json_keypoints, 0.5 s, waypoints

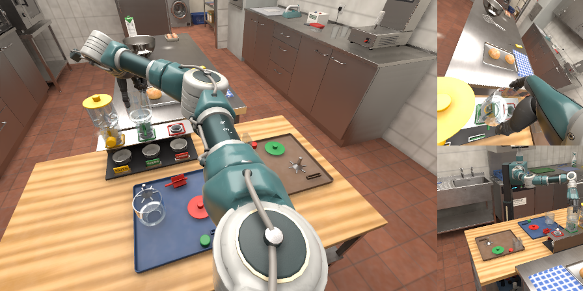R 585 -623 304, 1 -1 -100, 13 -99 1, 91, tips 15 -5 124, 23 102 125, 6 100 125, -10 43 56, -22 42 51. Base. Head -71 42. Camera 81 -86 673, 24 -70 -67, -95 -32 0
{"arm": {"points": [583.5, -621.1, 424.3, 577.6, -567.3, 303.6, 591.8, -677.8, 305.1], "thumb": [14.9, -5.2, 124.1], "index": [23.4, 102.2, 125.4], "middle": [6.1, 100.1, 125.5], "ring": [-9.9, 42.9, 55.7], "little": [-21.7, 41.5, 51.2]}, "base": [0.0, 0.0, 0.000], "head": [-1.242, 0.732]}

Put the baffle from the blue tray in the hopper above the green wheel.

{"arm": {"points": [564.4, -584.3, 463.9, 560.9, -543.7, 342.4, 572.0, -633.0, 345.6], "thumb": [15.0, 7.1, 124.6], "index": [23.7, 89.6, 125.8], "middle": [6.1, 88.3, 125.6], "ring": [-9.9, 40.6, 66.4], "little": [-20.8, 39.3, 59.5]}, "base": [-0.1, 0.0, 0.000], "head": [-1.240, 0.732]}
